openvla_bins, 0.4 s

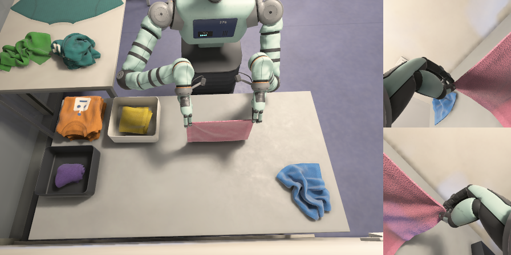R -12 -19 924, 4 66 75, 2 75 -66, 0, tips 13 36 102, 18 48 105, 4 49 104. L 244 -34 910, 4 66 75, -2 -75 66, 0, tips 14 -37 102, 18 -49 105, 3 -46 103. Base. Camera 1797, -3 -42 -91

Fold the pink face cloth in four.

130 160 136 139 127 128 0 128 128 128 128 128 128 128 128 128 129 160 136 139 127 127 0 128 128 128 128 128 128 128 128 128 128 128 128
